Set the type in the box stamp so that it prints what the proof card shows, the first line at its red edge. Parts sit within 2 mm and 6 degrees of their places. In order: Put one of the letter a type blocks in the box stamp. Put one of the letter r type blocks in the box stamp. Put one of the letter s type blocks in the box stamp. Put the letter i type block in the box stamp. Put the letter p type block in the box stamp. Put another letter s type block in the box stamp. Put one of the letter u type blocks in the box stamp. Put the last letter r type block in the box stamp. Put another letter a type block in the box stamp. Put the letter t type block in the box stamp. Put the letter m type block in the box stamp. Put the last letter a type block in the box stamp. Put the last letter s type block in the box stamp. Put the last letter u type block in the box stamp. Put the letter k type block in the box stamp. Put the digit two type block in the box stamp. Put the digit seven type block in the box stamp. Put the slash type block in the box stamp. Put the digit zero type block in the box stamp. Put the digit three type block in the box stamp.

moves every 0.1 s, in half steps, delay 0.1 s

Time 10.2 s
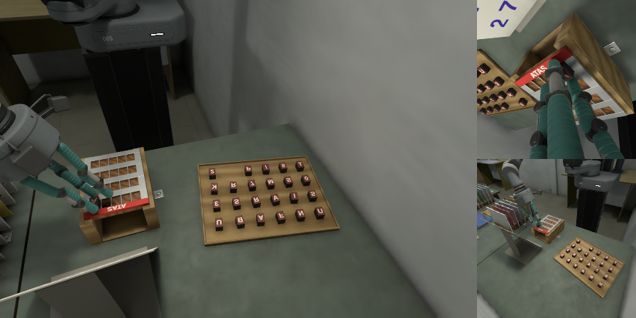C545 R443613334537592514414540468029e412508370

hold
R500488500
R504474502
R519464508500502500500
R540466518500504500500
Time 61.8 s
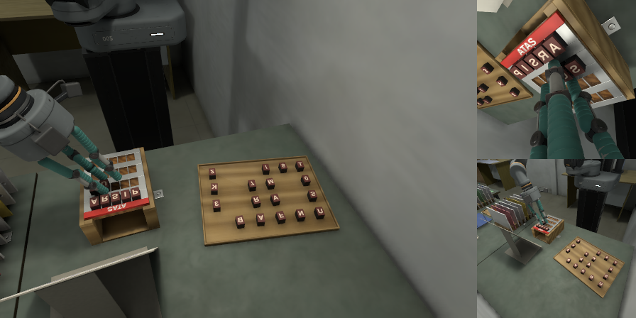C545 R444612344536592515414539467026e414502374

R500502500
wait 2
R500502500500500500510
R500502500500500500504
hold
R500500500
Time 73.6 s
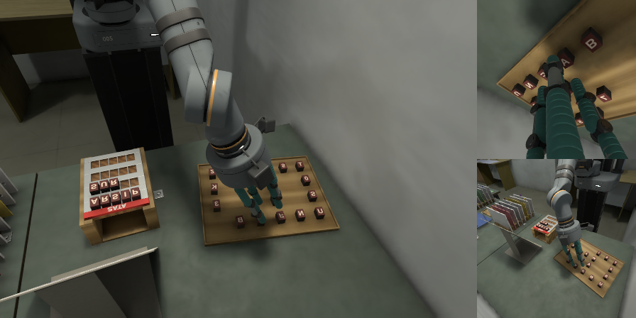C545 R525626342538592505408539489039e469522376

hold
hold
R500514498502500500500
R501528494502498500500
R501528494
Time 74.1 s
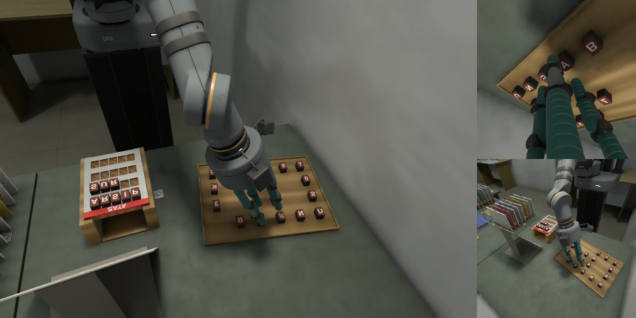C545 R525627341539592505409539489039e469524376

R500518498
hold
R498502500
hold
R500500500500500500486
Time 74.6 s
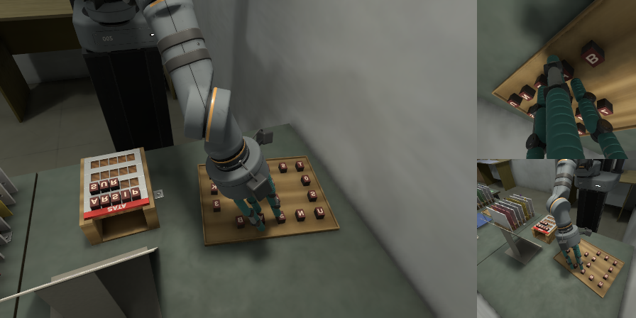C545 R525631341539592505409539488039e469527375

hold
hold
hold
hold
hold
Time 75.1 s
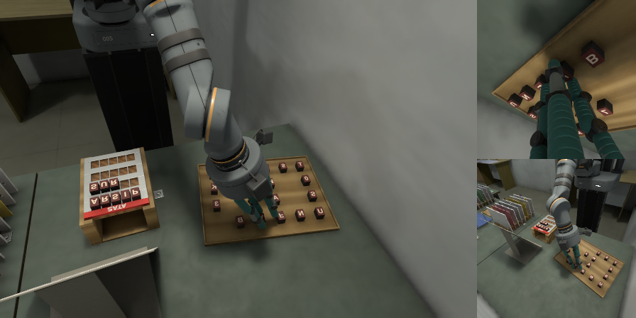C545 R525631341539592505409539488027e469527375

R500488500500500500495
R498474500
R492454501502498500500
R482440502502496500500
R455434505500494500505
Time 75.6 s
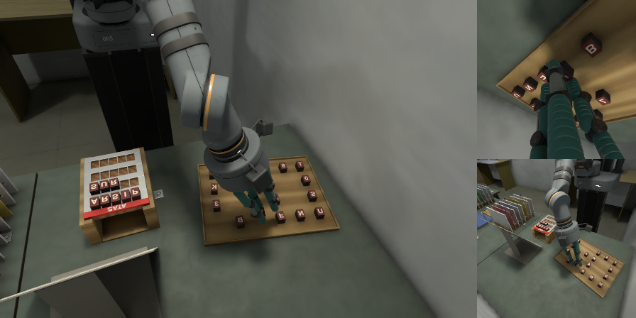C545 R524626341539592506409539488027e468523376

R431434509500492500500
R414442511502492500500
R406454512502492502500
R402466512502492502500
R398474513502492500500
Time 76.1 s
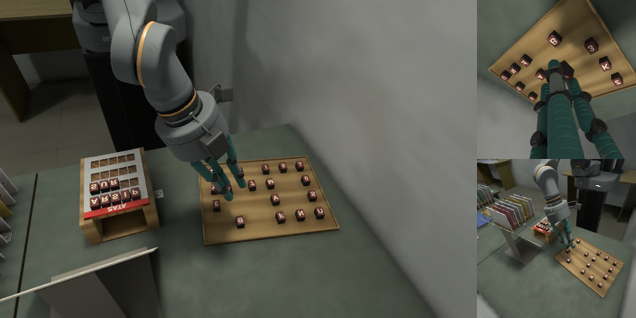C545 R506610342539592507410539482026e454507378

R396480513502492500500
R394484513502492502500
R394488513502492502500
R394494511502492502500
R396500511502492500500
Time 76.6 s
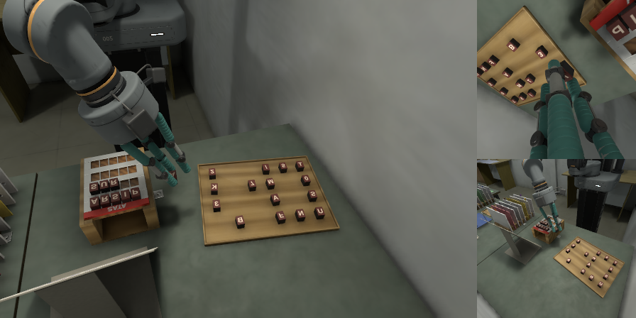C545 R479604345538592510411539476026e436498380

R402504512502492500500
R418510511502492500500
R437514509502492502500
R461518504502494502500
R480516502
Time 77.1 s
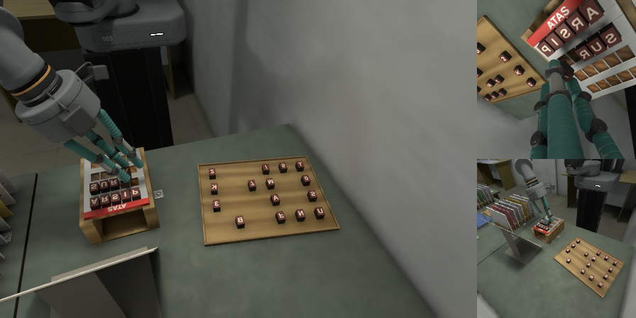C545 R455606348537592513413539470026e421497380

R492510499500498500500
hold
R500500500
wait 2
R500504500
R500510500
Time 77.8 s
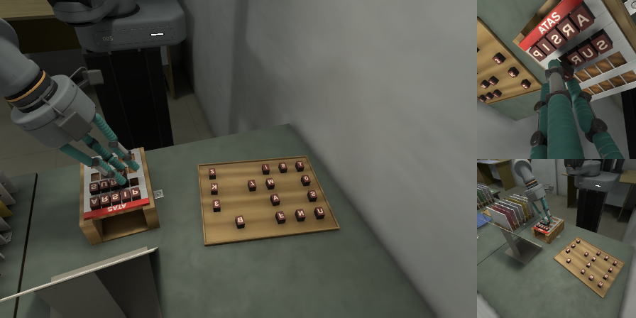C545 R453608348537592514414539469026e419498378

R500512500498500500500
R500512500
R498510500
R500510500
R500512500
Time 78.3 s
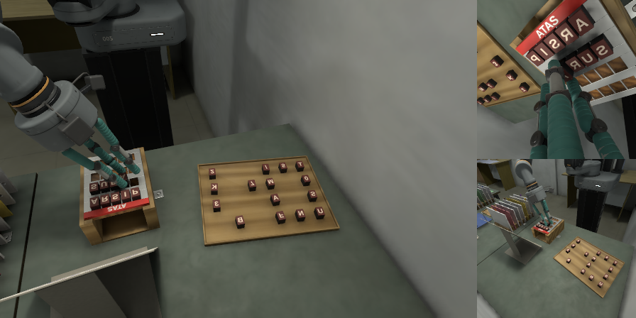C545 R452611348537592514414539468026e419499377

R500512500
R500508500
hold
hold
R500500500500500500510
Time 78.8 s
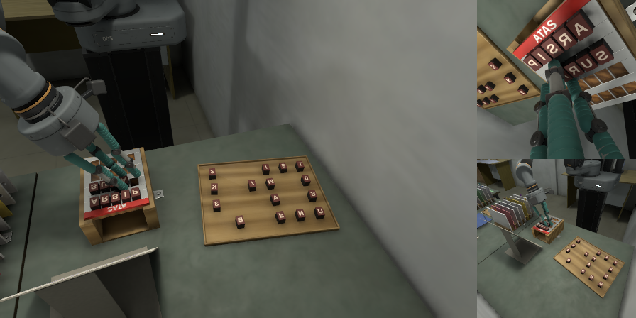C545 R452613348537592514414539468026e419500376

R500500500500500500504
hold
hold
hold
hold
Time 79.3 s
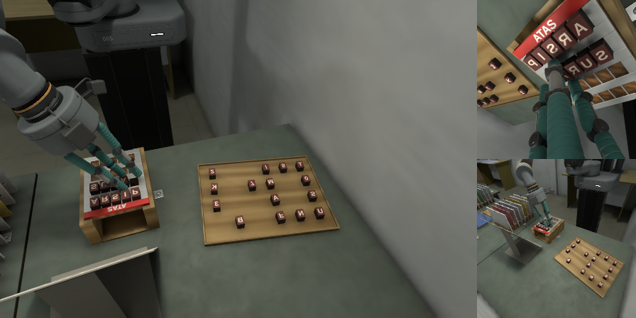C545 R452613348537592513414539468030e419500376

R500486500
R504474502
R525470509
R552472518500502500500
R580480527
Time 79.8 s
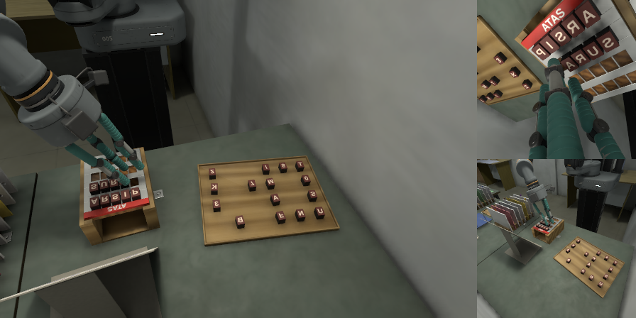C545 R456608349537592513414539469031e420498379

R599488533500504500508
R607496536
R607500538500504500500
R607502536500504500500
R605504535500504500500
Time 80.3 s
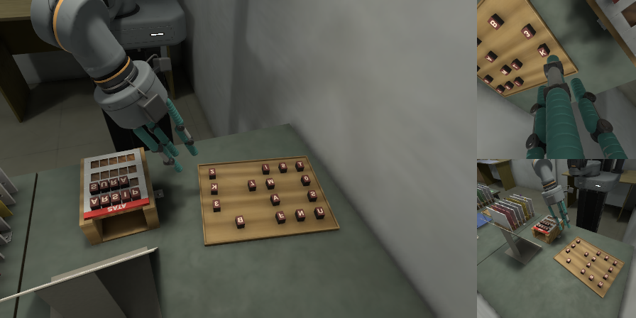C545 R482606359537592512412539472039e437494385

R605508535500504500500
R607510536500504498500
R605512535500504498500
R605514537500504500500
R605514535498504500500
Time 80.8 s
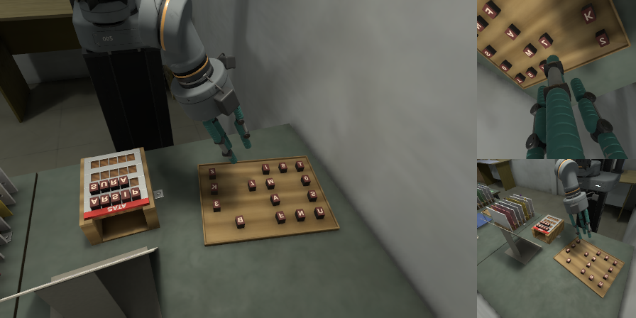C545 R510608369537592511411539475039e456496391

R605518535498504498500
R603522535498506498500
R601528533
R597534533500504500500
R589540530500504498500
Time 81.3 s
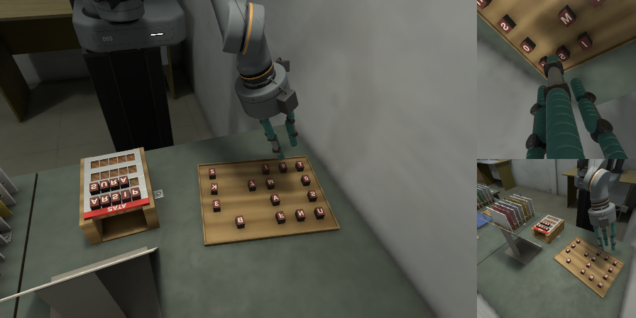C545 R535614378537592509410539478039e477503397

R570542522498506498500
R549542513
R526534505498504498500
R510524501
R500512498
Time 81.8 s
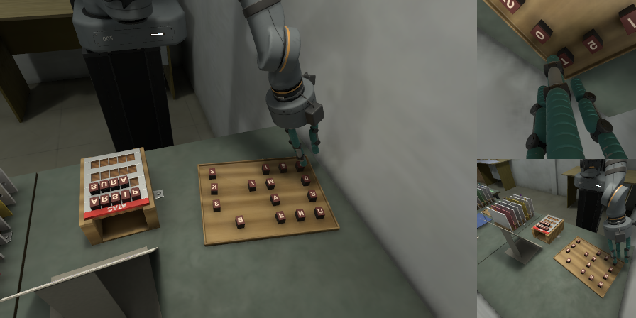C545 R552625384538592508410539482039e491513400

R500502498
hold
hold
R500514496502502500500
R501526494
R501526494502502500500
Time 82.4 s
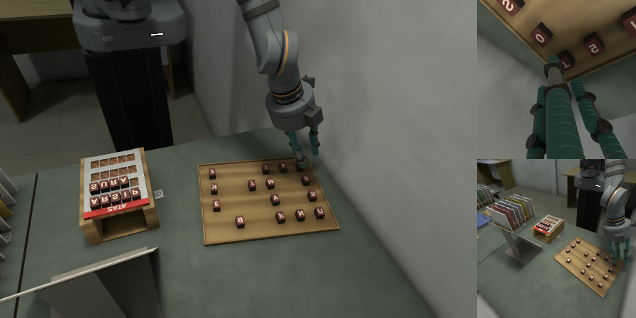C545 R552627384538592507410539482039e491515400

R502516496
R500508500
hold
hold
R500500500500500500486
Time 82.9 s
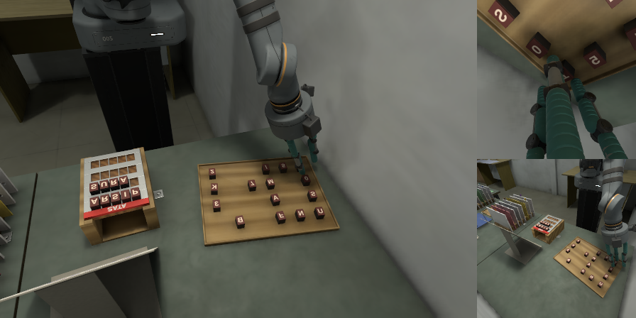C545 R553631383538592508409539483039e492518398

hold
hold
hold
hold
hold
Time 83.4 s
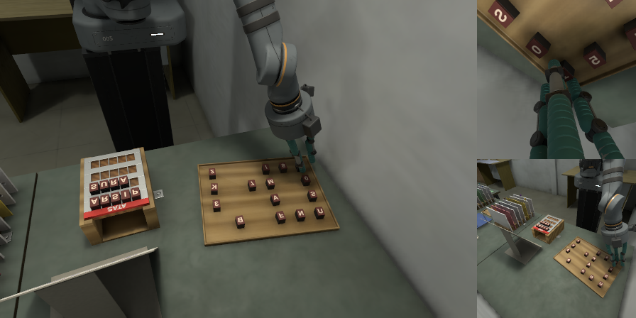C545 R553631383538592508409539483027e492518398

R500490500500500500495
R498478500
R494462499
R488452497500498500500
R471446491496488504505
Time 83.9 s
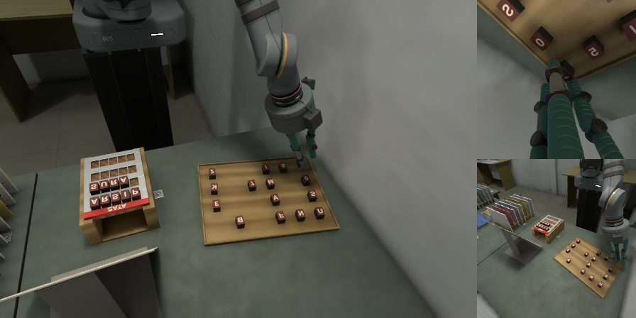C545 R552625383539592508410539483027e491515399

R451444487489476505500
R437450483483462508500
R429460482479448510500
R426470482476436514500
R422476481474428515500
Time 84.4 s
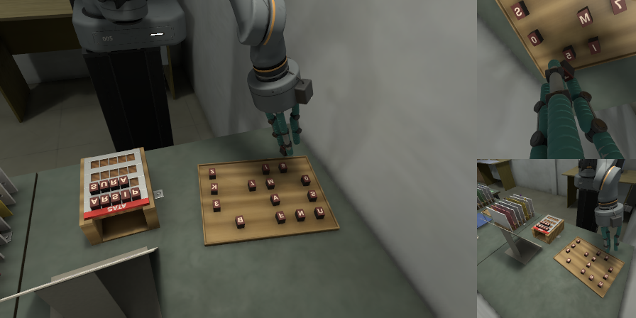C545 R539613379533594506417532455026e481503401

R420480481476424518500
R418482479478422518500
R416486477480420520500
R414488475482420520500
R414490475486420521500
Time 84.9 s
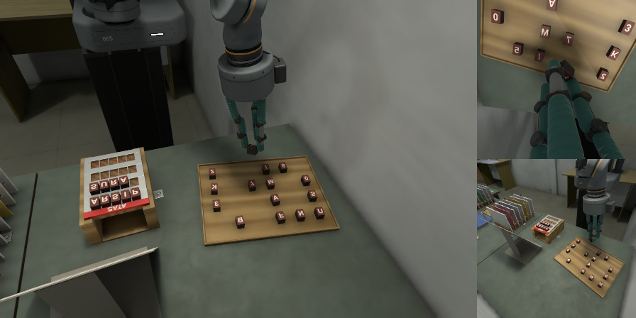C545 R518607373517599502464508407026e471496401

R414490475488418521500
R412492472492418521500
R412492472494420521500
R413494470495420524500
R413494470499420524500
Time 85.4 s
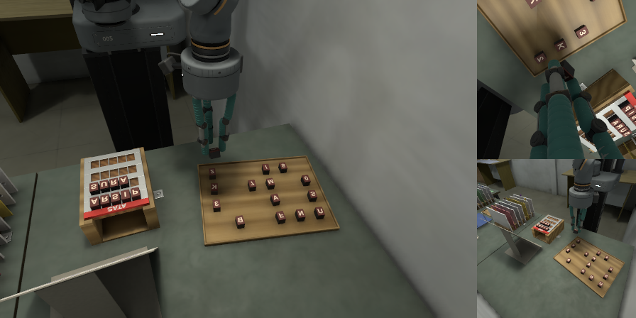C545 R493604365498600497544498410026e462493399

R417494469503420525500
R417496467503420525500
R417498467505420527500
R417500467509422527500
R421504467513422528500
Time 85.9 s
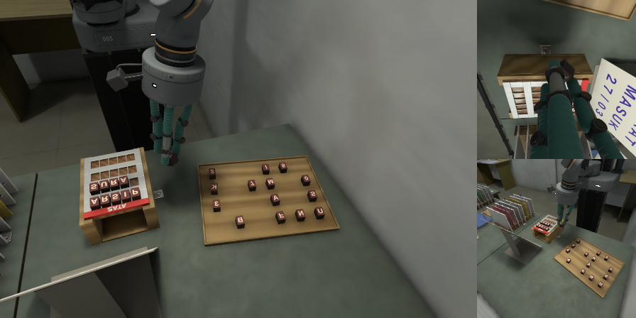C545 R470603356480598492592515464026e455493396

R427506468515426526500
R439508473516436524500
R454510479514446522500
R471512485510458517500
R487512493507472511500
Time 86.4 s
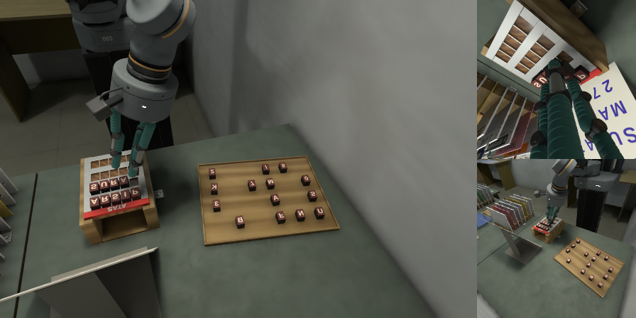C545 R455605349467594489592535520026e452495391

R496508498504486504500
hold
R500500500500498500500
hold
hold
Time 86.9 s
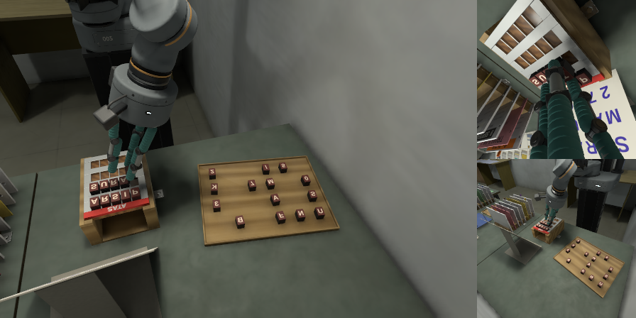C545 R453606348464592487586538534026e453497390

R502502498498500500500
R504504498
R504508500498500500500
R502510500
R500510500
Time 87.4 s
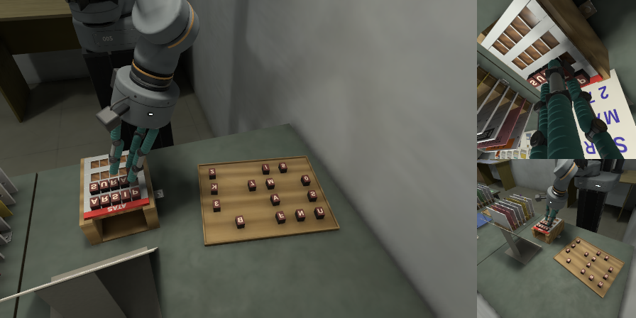C545 R454608348464592486586539533026e454497390

R500512500
R500512500
R500512500
R500510500
R500510500
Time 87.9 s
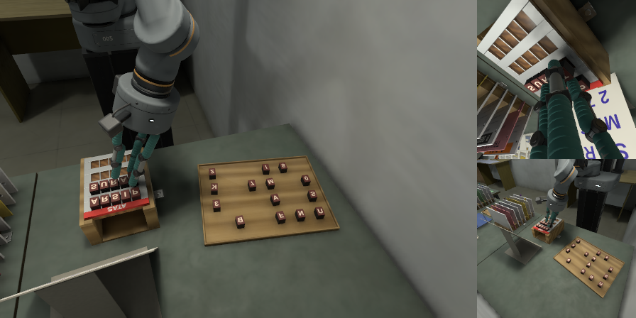C545 R454611348464592486586539533026e455499389

R500510500
R500508500
hold
hold
hold
R500500500500500500510
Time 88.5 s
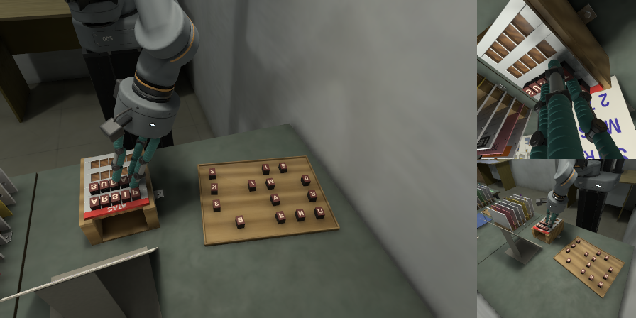C545 R454612348464592486586539533026e455500388

R500500500500500500504
hold
hold
hold
hold
R502492500
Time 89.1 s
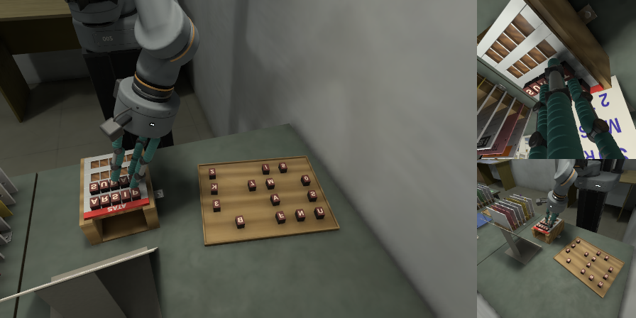C545 R454612348464592486586539533030e455500388

R502484500
R508474503
R517470506498502500500
R535476510496512496500
R551484514493524491508
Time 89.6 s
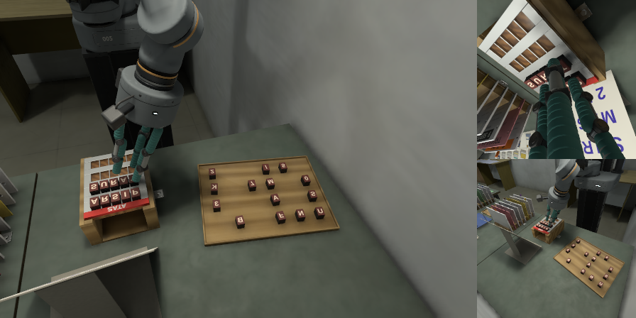C545 R456607349465592485587538532031e455497391

R561492517492538485500
R562496519488550481500
R560500521486562478500
R562504521487570474500
R564506521489574473500
